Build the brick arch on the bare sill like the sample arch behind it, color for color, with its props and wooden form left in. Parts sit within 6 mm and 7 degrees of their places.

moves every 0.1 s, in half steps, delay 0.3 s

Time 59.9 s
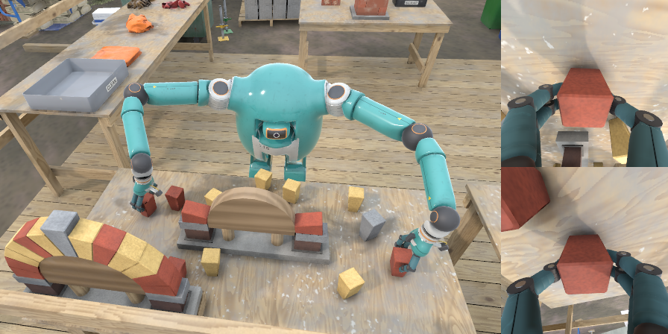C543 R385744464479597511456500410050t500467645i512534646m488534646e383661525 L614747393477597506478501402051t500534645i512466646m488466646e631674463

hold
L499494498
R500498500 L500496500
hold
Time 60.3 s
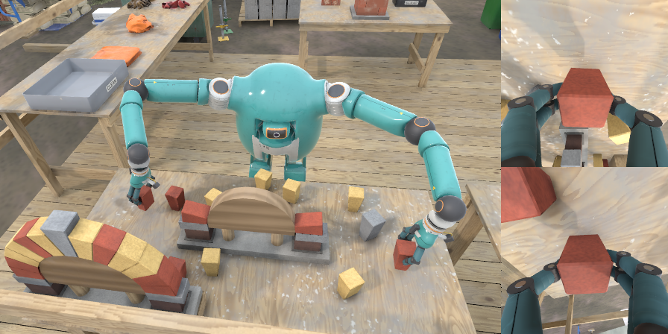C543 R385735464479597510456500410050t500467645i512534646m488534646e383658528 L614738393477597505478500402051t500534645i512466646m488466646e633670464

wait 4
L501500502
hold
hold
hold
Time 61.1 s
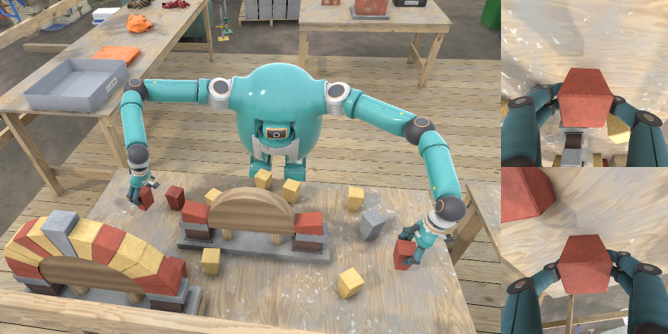C543 R385735463479597510456500410050t500467645i512534646m488534646e383658527 L614737392477597505478500402051t500534645i512466646m488466646e633669464

R504486498499500498500 L497484503
R509470496498498496500 L490470508501500502500
R519448488497494486500 L475448517501500513500
R531434481496488476500 L459434528503498523500
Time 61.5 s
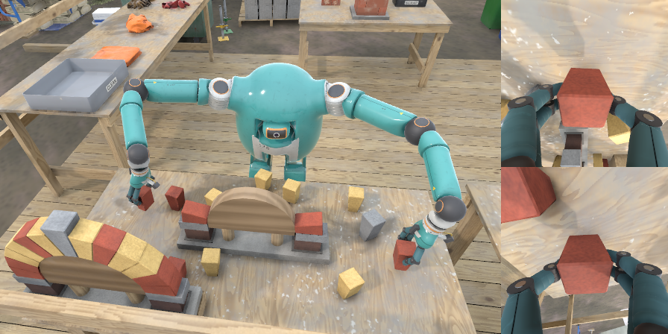C543 R385735463479597511456500410050t500467645i512534646m488534646e383658527 L614738393477597505478500402051t500534645i512466646m488466646e633670464

R539426475497486467500 L448430532505498533500
R543430474495484461500 L443434534506498541500
R548434469493484457500e505488491 L438436532507498543500
R550438469493486457500 L431438533507498543500e517492519
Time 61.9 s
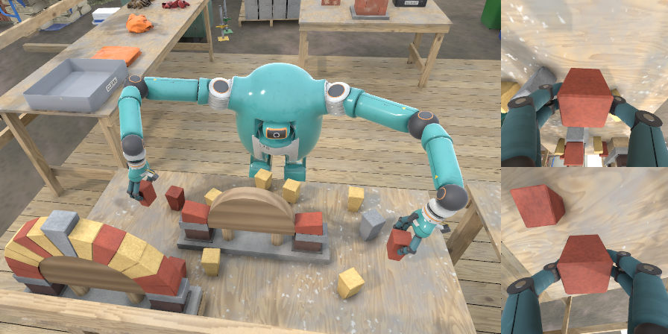C543 R391724460491599507462503408050t500467645i512534646m488534646e383656529 L607726397466594506479499402051t500534645i512466646m488466646e636666467

R555442465493486457500 L427446532507500544500e514496518
R556448464491488458500 L425450529507498544500e512502513
R561452460491490458500 L422456526507498543500e510504513
R564458461491492458500 L417460525507498543500e508506510
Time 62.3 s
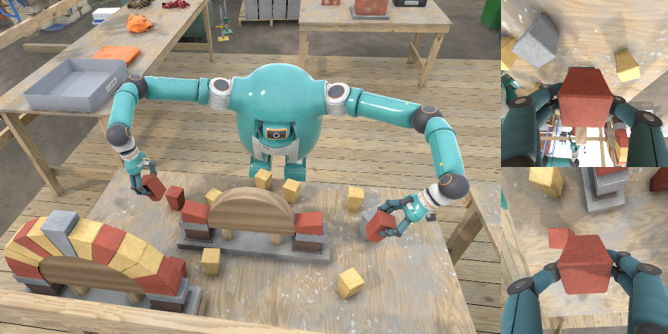C543 R402710453522598503474509404050t500467645i512534646m488534646e384654526 L592713404438578510482498402051t500534645i512466646m488466646e640664472

R565468458489494457500 L414470522507500544500
R568482459487496458500 L411482519509500544500
R571484456485500459500 L407484515507498544500
R570500460486502460500 L407500515509498542500
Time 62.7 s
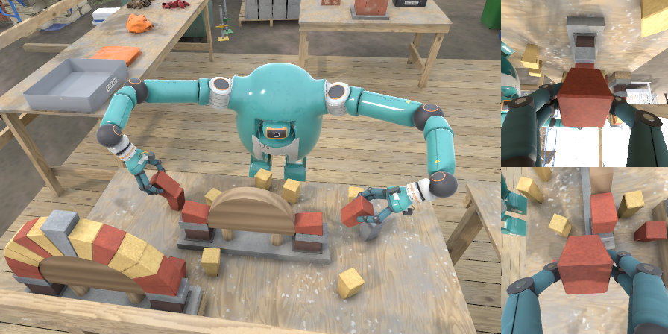C543 R416701445551586500485509402050t500467645i512535646m488534646e385655520 L574704410417554513484498401051t500534645i512466646m488466646e642664475

R570520460486504465500 L407520510507500538500
R566536466487504469500e501530487 L412534506504500531500
R550544479492502482500 L437544504503498518500
R531540492497502493500 L465540504501498508500
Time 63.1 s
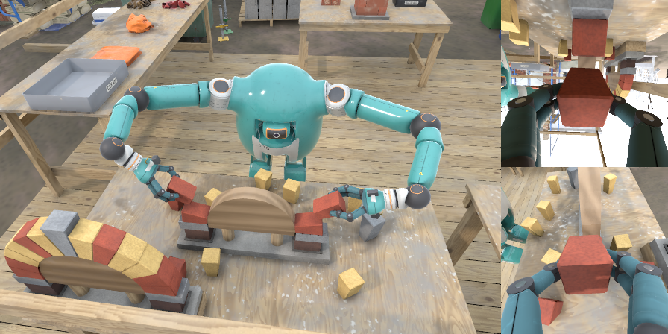C543 R432699435574567492487502401050t500467645i512534646m488534646e386660515 L554701414404525515485500401051t500534645i512466646m488466646e641672473

R514524498 L486524503
L494510502
hold
hold
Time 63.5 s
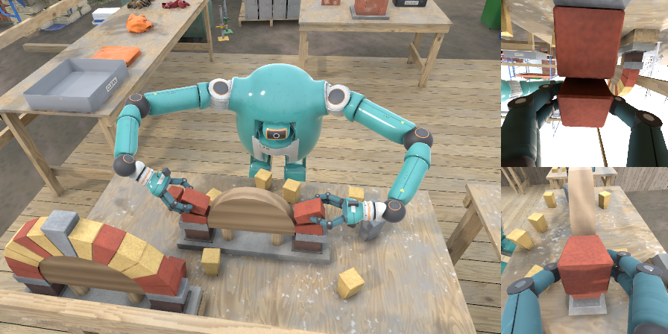C543 R441707430581557487485499401050t500467645i512534646m488534646e386666512 L542710415402513514486500401051t500534645i512466646m488466646e637683469

hold
R504508500t500524493i500481496m500480495 L498508501502502504500t500476493i500520496m500519496
R507516501499500498500t500508498i500493499m500493499 L494516502500502506500t500492498i500507499m500506499
R505512502t500499500i500501500m500501500 L494514502t500501500i500499500m500499500
R503502501t500498500i500502500m500502500 L498502501t500502500i500498500m500498500
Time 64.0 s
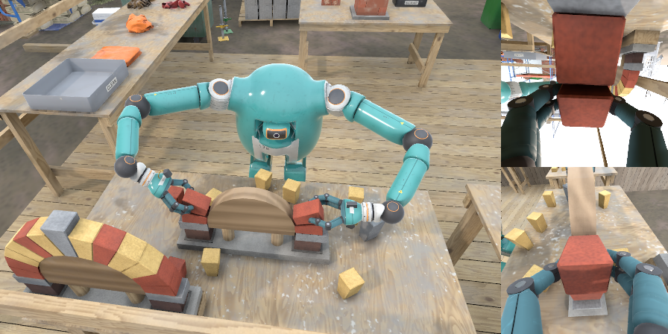C543 R441708430581557487485499401050t500467645i512534646m488534646e386667512 L541711415402513514486500401051t500534645i512466646m488466646e637684469

R498500501t500497500i500503500m500503500 L503502501t500503500i500497500m500497500
R494498500t500497500i500504500m500504500 L508500499t500503500i500496500m500496500
R482492503t500488500i500510500m500510500 L527496498t500511500i500490500m500490500
R472484505t500490501i500509500m500509500 L546492492499500498500
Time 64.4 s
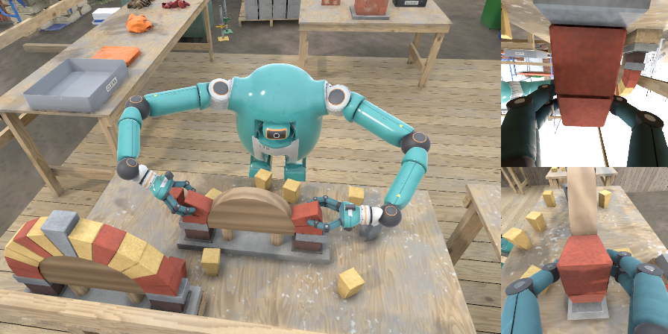C543 R443710430582556487485499401055t500464645i512536647m488536647e386668511 L540713415402510515485500401055t500536645i512464646m488465646e636687468

R462468503i500506500 L561490481491502489500t500507500e508470503
R460454497502498504500 L568490470480506478500
R476440479503498512500 L555496465472510468500
R502436462505500522500 L538504461470514463500
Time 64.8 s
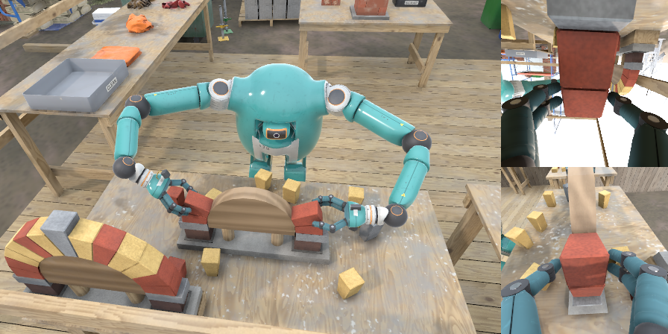C543 R439708431582556487485499401071t500455645i512544647m488544647e386667512 L546712414402511515485500401071t500545645i512457647m488457647e637686469

R525444451506500530500 L526506457470516463500
R535462444506498534500 L521508457470518463500
R544486443506498534500e552472422 L517510456469520461500
R547506442504498535500e557474429 L515510457469520461500
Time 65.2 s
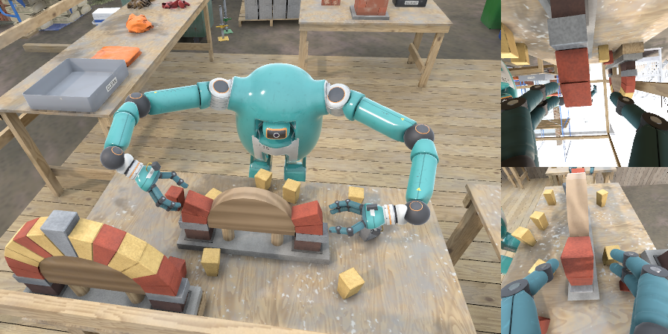C543 R434697427577563489486499401076t500453646i512546647m488546647e388663508 L558712407408534517476485404076t500547645i512454646m488454646e635678466

R547526446504498535500e559486433 L513512458470520463500
R547542451503498533500e559490439 L512516456471520462500
R542554455503498533500e559500443 L510518457473522461500
R537560459501498534500e557504450 L508518458473522461500
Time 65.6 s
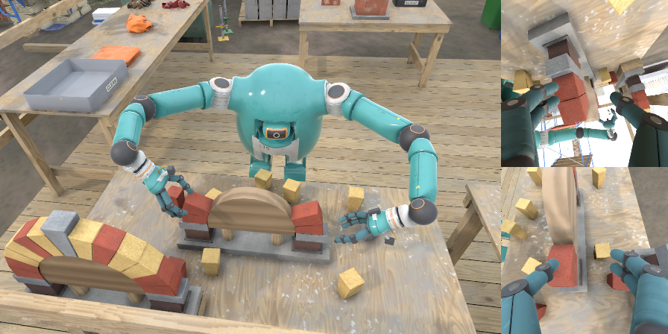C543 R442693415558581493487500401076t500453646i512546647m488546647e399657492 L562715397424562519457473414076t500547645i512454646m488454646e626673459

R534570467501498534500e555508456 L507524460475522461500
R532568472501498534500 L506524461477522460500
R525574477503498533500 L506530463479524459500
R521574478502498532500 L504530464481524460500
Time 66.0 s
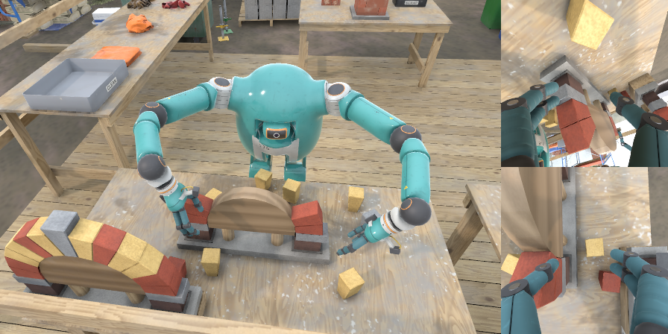C543 R451705405536593496489500401076t500453646i512546647m488546647e412657479 L565719388447584514435471429076t500547645i512454646m488454646e616669452

R517574484502500527500 L504534468483522459500
R515568489503500523500 L503540471486520460500
R508554494502498514500 L502544478492516469500
R503538497 L501544487496510480500
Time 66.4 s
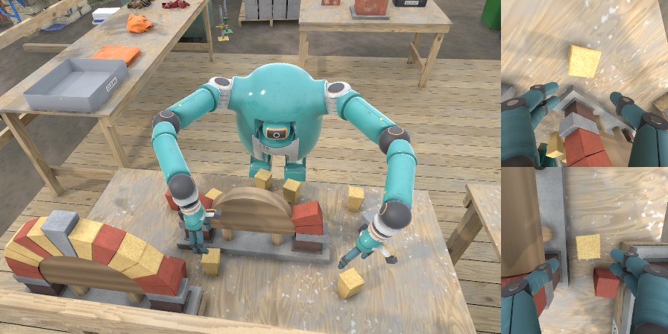C543 R456721399512599499490500400076t500453646i512546647m488546647e424661470 L567725379476597506417483447076t500547645i512454646m488454646e604666447

R499520498 L502528495498506490500
R500506500498500501500 L501512497498502496500
hold
hold
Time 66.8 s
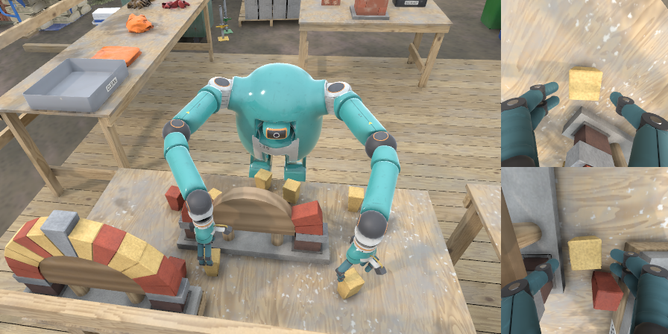C543 R457733398501600501491501400076t500453646i512546647m488546647e431666467 L568734374499600501409500458076t500547645i512454646m488454646e594669444

hold
R500522500500498500500t500508500i500492500m500491500e504504498 L499522498t500491500i500509500m500509500
R502544499500496500500t500512500i500488500m500488500 L499544498498502501500t500487500i500512500m500512500
R502554499t500512500i500488500m500488500 L499556498t500487500i500512500m500512500
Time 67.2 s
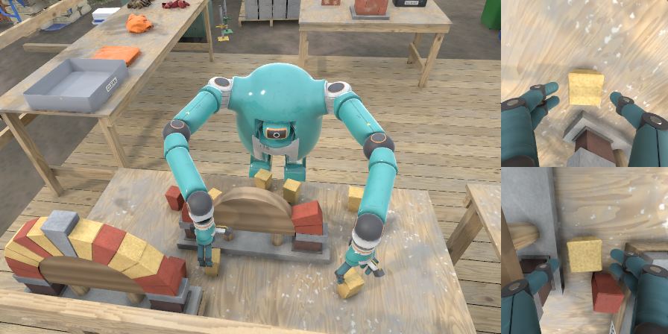C543 R457734398501600500491500400076t500453646i512546647m488546647e431666467 L568736374501600500409501459076t500547645i512454646m488454646e593669444

R500552500500498500500t500511500i500489500m500489500 L499552498t500497500i500502500m500502500
R500536500t500506499i500495499m500495499 L500538500t500493499i500505499m500505499
R500522500t500516496i500488498m500488498 L500522500t500482496i500514498m500514498
R500512500t500527491i500479495m500479495 L500510500t500470491i500523495m500523495
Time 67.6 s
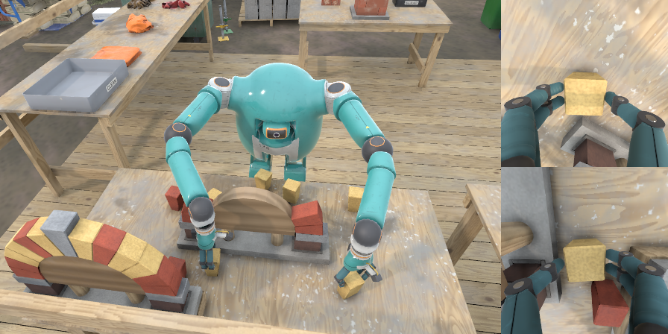C543 R458742397501600500493500400057t500463646i512537647m488537647e432670466 L568744374501600499408500460056t500537645i512464647m488464646e593674444

R498512501t500530490i500478495m500478495 Lt500470490i500523494m500523494
R500510500t500532489i500474494m500474494 Lt500468490i500525494m500525494
R500506500i500474493 L501502497
R500496500 L501494497t500469489
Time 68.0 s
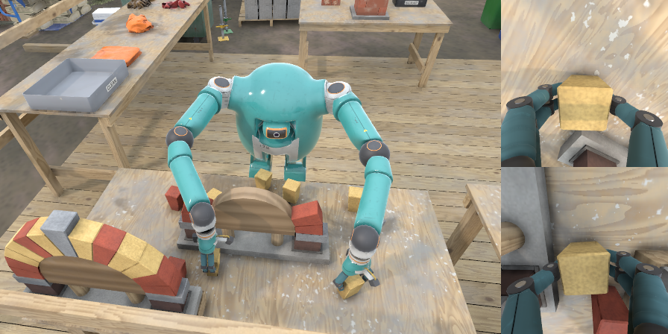C543 R458746397501600500493500400051t500466645i512534646m488534646e432673466 L568749374501600499408500460051t500534645i512466646m488466646e591676444

R499482498 L502478499i500525494
R499454498 L502450499
R500428500 L500426500
R501442502 L499444503
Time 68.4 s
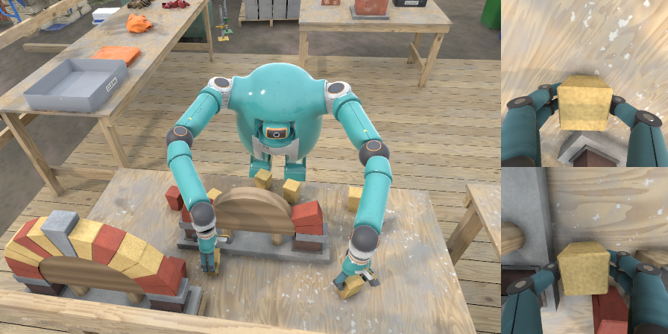C543 R458746398501600500493500400050t500466645i512534646m488534646e432673466 L568749374501600499408500460051t500534645i512466646m488466646e591676444

R501472502 L499474503
Re502490499 L500492500
hold
hold
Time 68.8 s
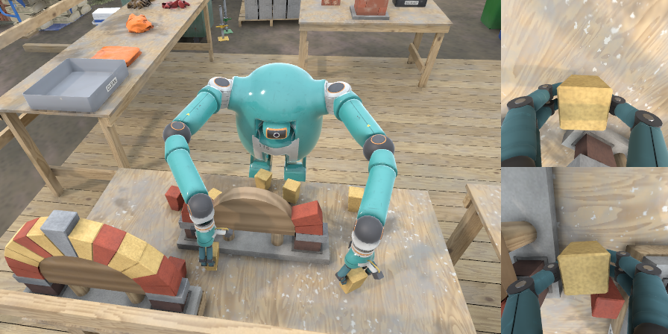C543 R458736397501600500493500400050t500466645i512534646m488534647e431667466 L568738374501600499408500460051t500534645i512466646m488466646e593670444

hold
hold
hold
R498486501 L496484502500498500500
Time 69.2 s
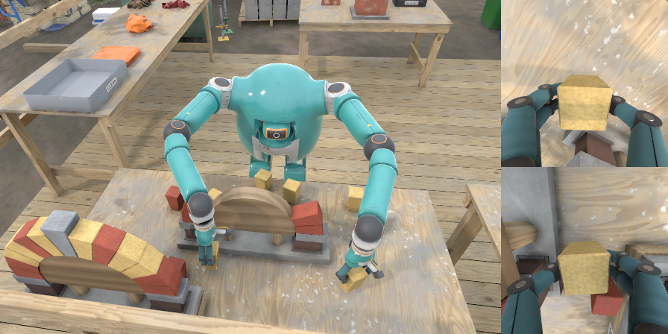C543 R458735397501600500493500400050t500466645i512534646m488534647e431666466 L568737373501600499408500460051t500534645i512466646m488466646e594670444

R494472502498502496500 L490462502502496504500
R489450505497502488500 L483432505502486514500
R483436507497504477500 L476412510505474524500
R480424508494506470500 L472402516508466531500
R477422514494506464500e438478538 L471402523512462534500
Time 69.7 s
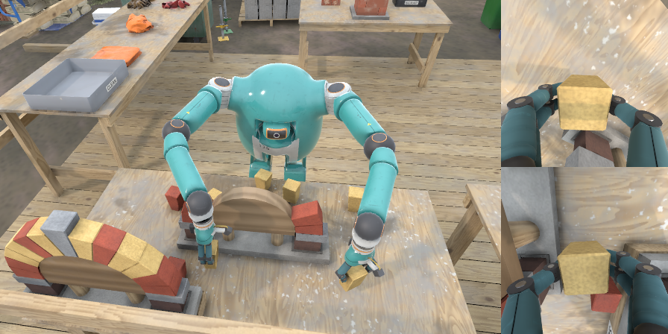C543 R457732397502600499493500400050t500466645i512534646m488534647e430665467 L567733373500600500409500459051t500534645i512466646m488466646e593668444

R476420521495504461500e438480543 L469404530514460535500
R478418524494504459500e438486545 L465406536515462537500
R477422529494504459500e438494549 L462412544520464537500e549474523
R478426535495504461500e441496552 L459420554524464538500
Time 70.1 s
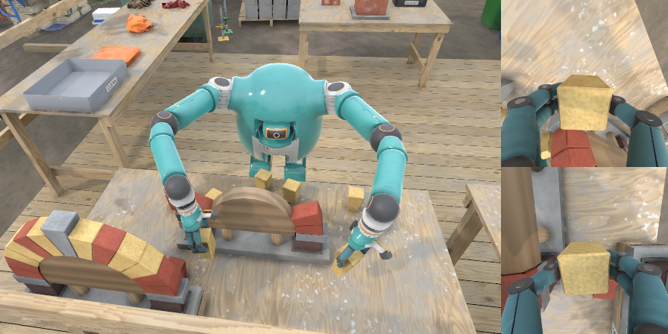C543 R454717399522597495489498401050t500466645i512534646m488534647e419661473 L561714377478598503423485438051t500533645i512466646m488466646e598661446

R478428546495504461500 L457430563526466537500
R480434556495502461500 L454444573528468536500
R482446566497500460500 L454464584530470535500
R486462577497498462500 L453488591532472536500
